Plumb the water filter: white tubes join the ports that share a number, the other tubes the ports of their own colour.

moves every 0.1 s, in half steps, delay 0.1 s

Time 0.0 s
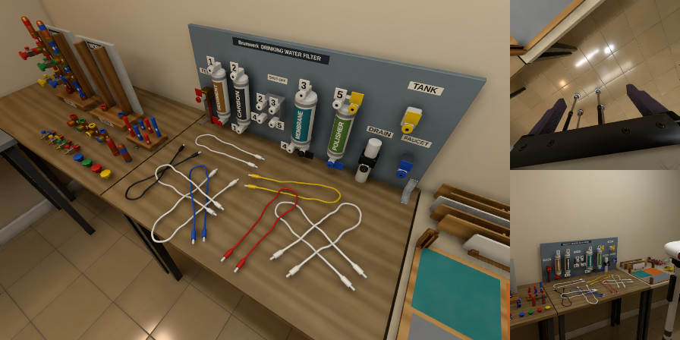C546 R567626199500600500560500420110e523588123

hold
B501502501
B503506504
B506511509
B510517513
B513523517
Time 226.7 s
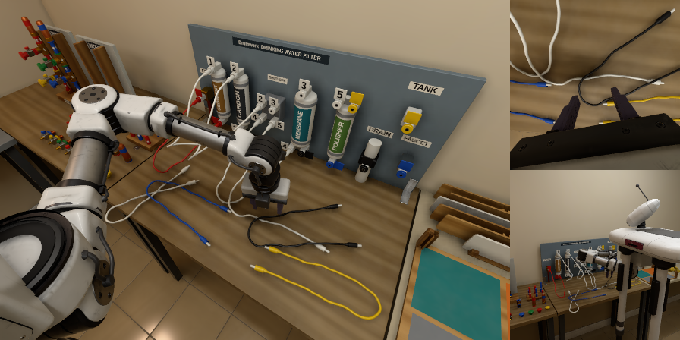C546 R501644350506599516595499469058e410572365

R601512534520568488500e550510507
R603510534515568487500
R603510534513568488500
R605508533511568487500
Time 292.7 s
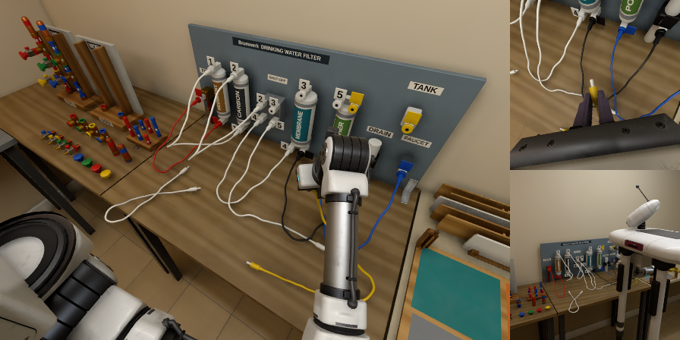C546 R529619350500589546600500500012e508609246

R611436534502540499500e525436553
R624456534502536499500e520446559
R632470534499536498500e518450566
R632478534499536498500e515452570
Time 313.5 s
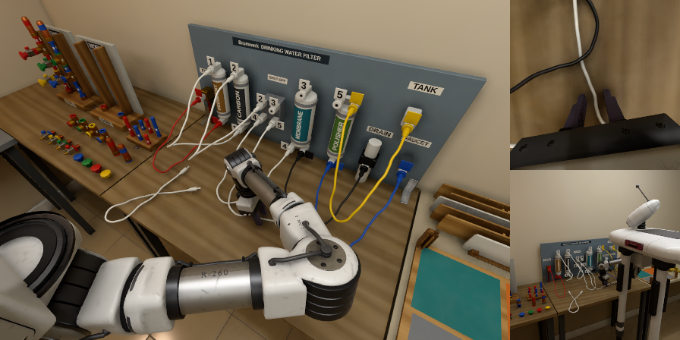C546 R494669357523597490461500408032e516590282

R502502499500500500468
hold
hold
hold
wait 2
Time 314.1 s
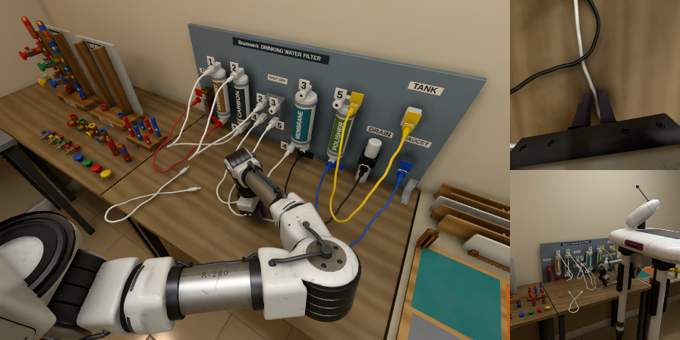C546 R495669358523597491461500408008e516590282

hold
hold
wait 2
R484498496500504500500
R457494493500512500500
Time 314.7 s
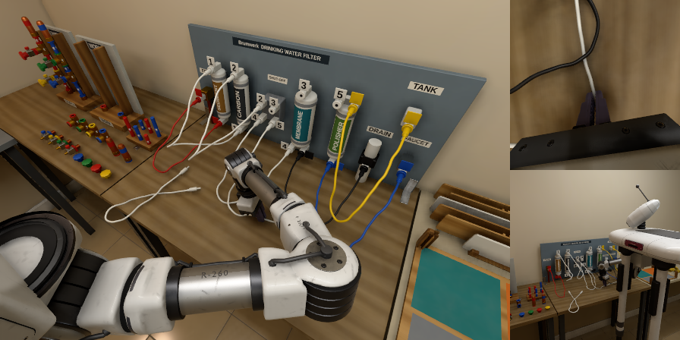C546 R495669357523597491461500408005e516590282

R429492493500518500500
R417494492500522500500e496510538
R410496490500522500500
R408498488498524501500
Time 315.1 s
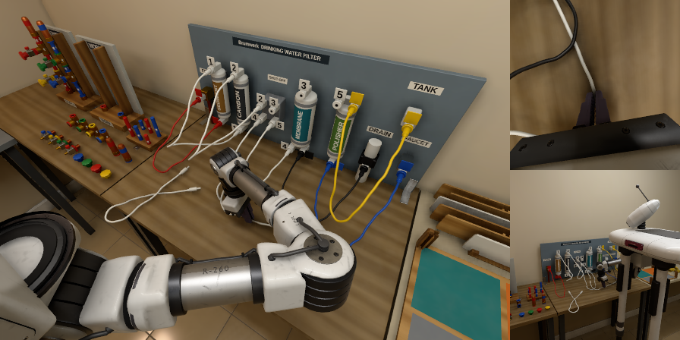C546 R483668356522597489452501413005e515591286

R416502490498520501500e491562536
R436504495500514500500e478634512
R453506496500510500500e461684494
R472504497500508500500e459646493
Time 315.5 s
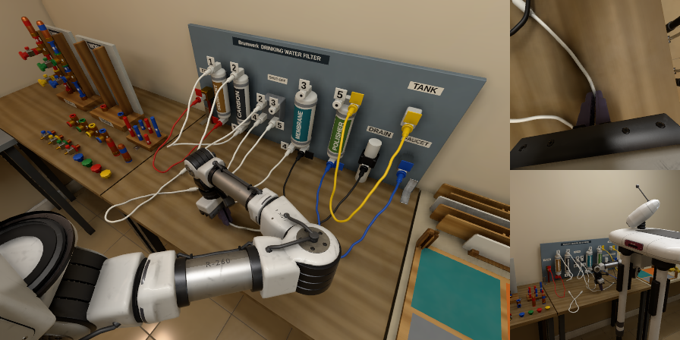C546 R467668354520597485440500420005e513604293

R489502497e476570496
hold
R500500500500500500500
hold
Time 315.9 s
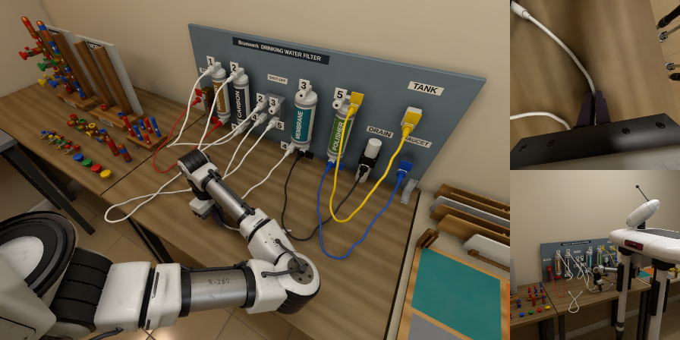C546 R463668353519597485437500422005e508623292

hold
hold
R478500502500490500500e501486520
R454498506500480500500e499480542
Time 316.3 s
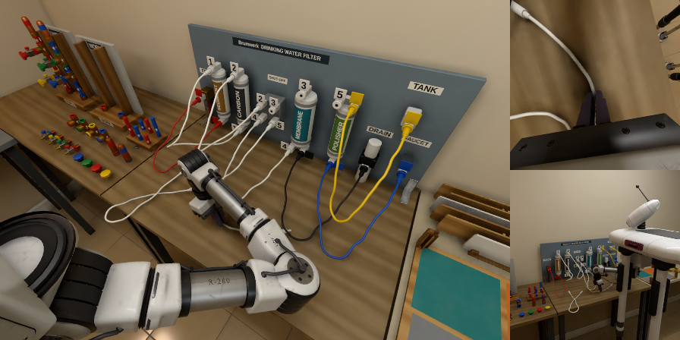C546 R463668353519597485437500422005e508623292

R434498510500470500500e495476557
R432500510500470500500e490478563
R438502509500472500500e491476558
R452502507500478500500e491482548
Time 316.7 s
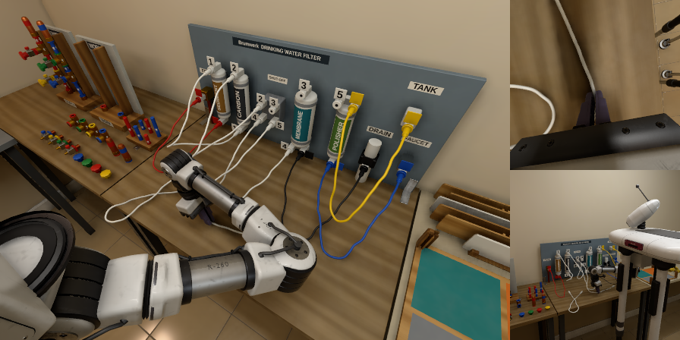C546 R452668355522597488452500412005e507619302

R472500504
R488502501501494502500
R498500501
hold
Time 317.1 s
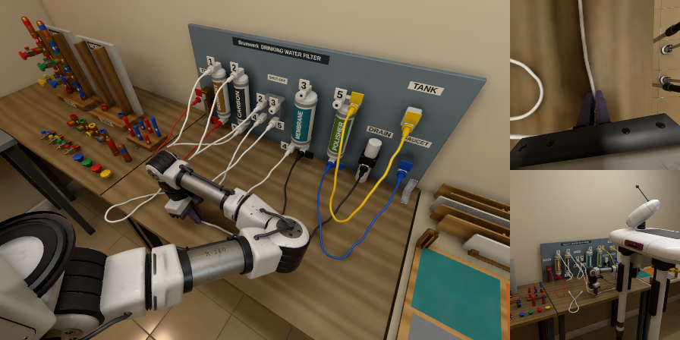C546 R445668356523597491461500408005e505617309

hold
hold
R500500500499500498540
R500500500500500500540
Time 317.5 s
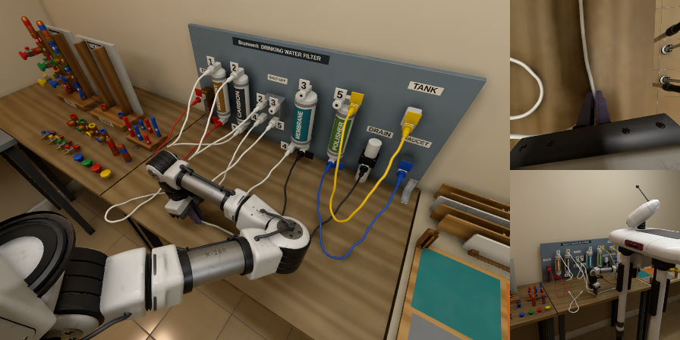C546 R445668356523597491461500408005e506617308

R500500500500500500540
R500500500500500500540
R500500500500500500540
R500500500500500500530
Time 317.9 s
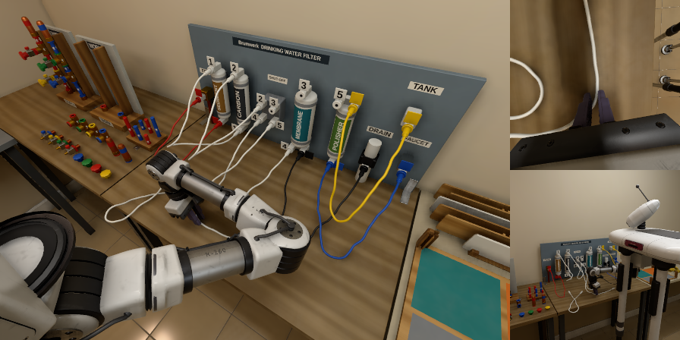C546 R445668356523597491461500408020e505617308

hold
hold
hold
hold
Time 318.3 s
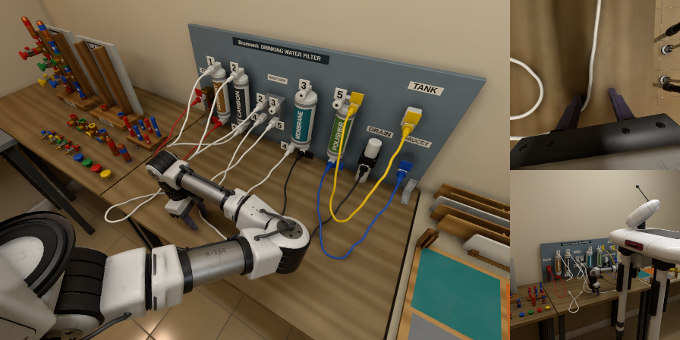C546 R445668356523597491461500408050e505617308

R507490504e510476499
R523468514501498504500e520436497
R538442517501496502500e529390494
R546420510500494500500e528354488
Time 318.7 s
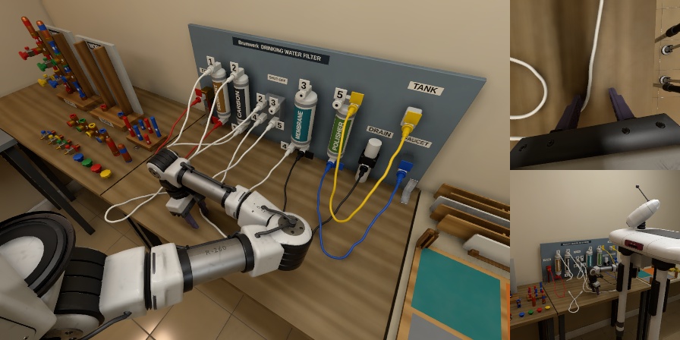C546 R447666357522597491462500408050e507612308

R559416494495492491500
R576426481493492481500e508346471
R579450472490492478500e500360469
R571468472492494477500e496398472
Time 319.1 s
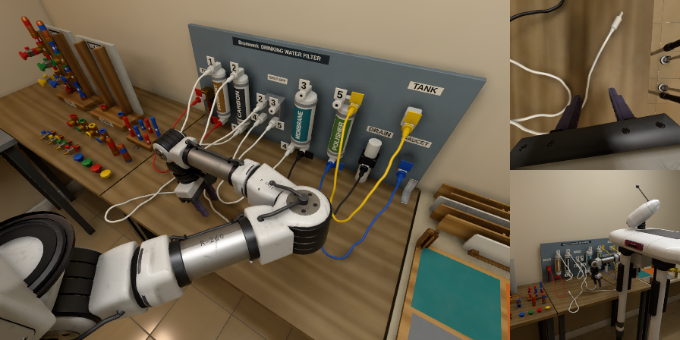C546 R458650357528596490467500406050e511585305

R544484479494496485500e500464479
R523494492e500488492
hold
hold
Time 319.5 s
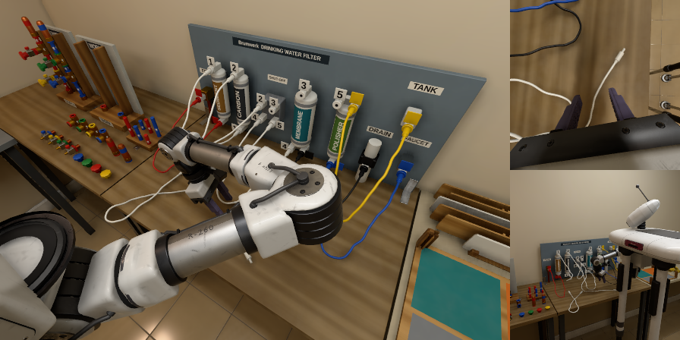C546 R469646353539591487469500405050e511571300

hold
hold
R511506480500510500480
R524510458499522498500
R537518432499534498500
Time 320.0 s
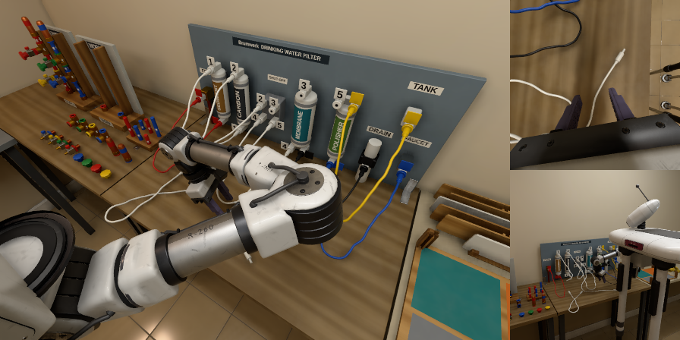C546 R469646352539591487468500405050e511571299

R542520420499540498500
R537522425499538498500
R530518442499530498500e510536433
R523516454500524500500e512604430
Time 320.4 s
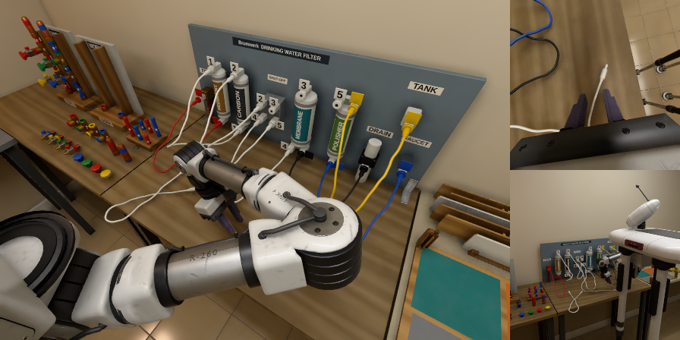C546 R477650337535591477445500416030e514573285

R522514459498522501500e506646432
R519514464500518500500e496626441
R515510473499514498500e493576458
hold
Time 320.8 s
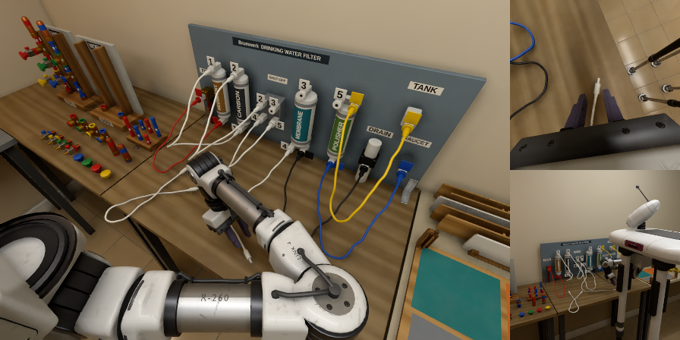C546 R482653329531591472433500426030e515596271

R501502498
hold
hold
hold
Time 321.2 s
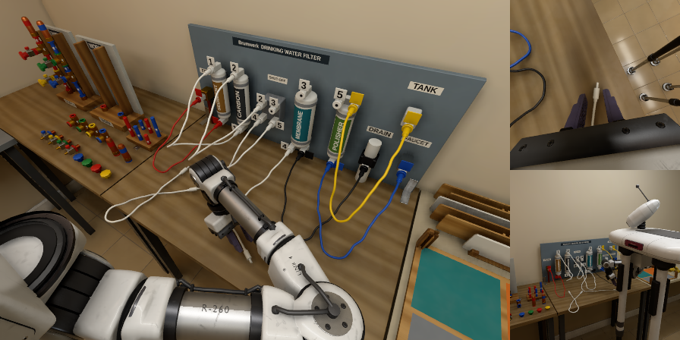C546 R483654327531591471431500428030e515600269

R501518502
R499538504
R499554504
R499558502
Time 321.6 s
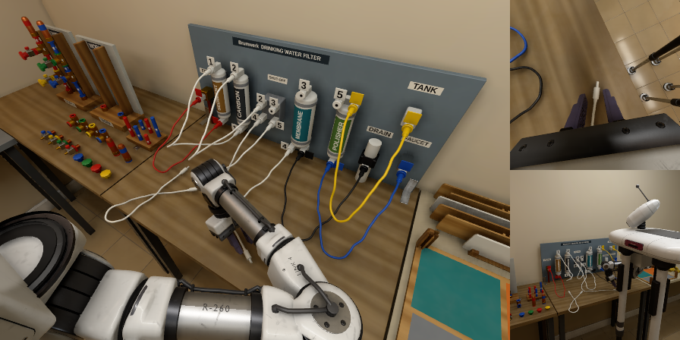C546 R483658328531590471431500428030e515601269

R500552500
R500540500
R500522500
hold
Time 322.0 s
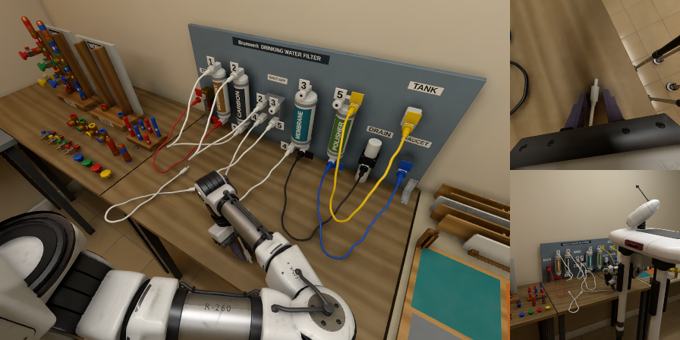C546 R483668328531590470430500428030e514606270

hold
hold
hold
R500500500500500500470
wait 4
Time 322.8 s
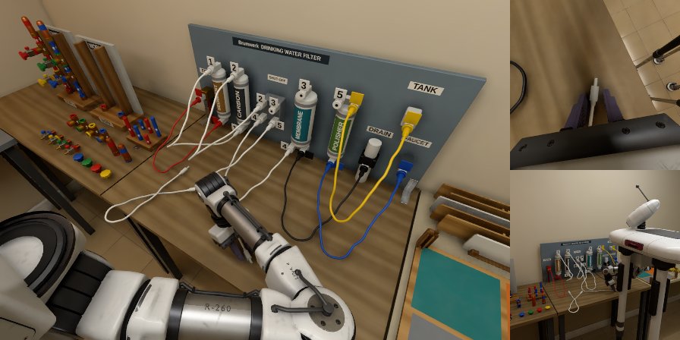C546 R483668328531591471431500428025e514607269

hold
hold
hold
R502484499501498502500e506466500
R503456503504496505500e512426497
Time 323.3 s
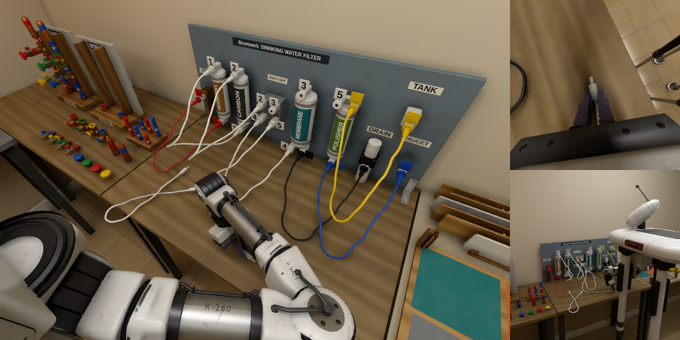C546 R483668328531591471431500428012e514607269

R513426515507482510500e511380489
R526412532510462514500e503360474
R537406544510446514500e493382467
R540408547508438512500e488422464
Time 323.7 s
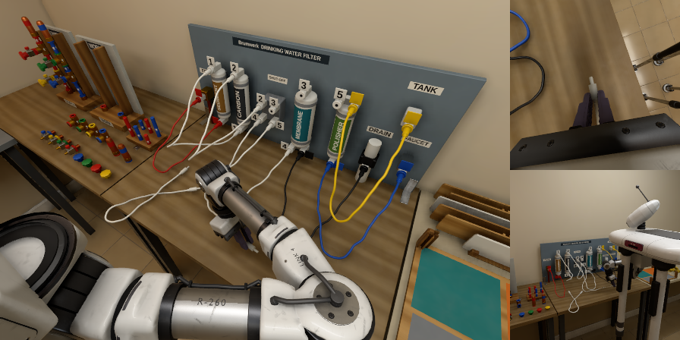C546 R485656331529593478440500420012e515586268

R539410543502434508500
R538410539501432502500
R530410533499430498500
R523414525500428494500
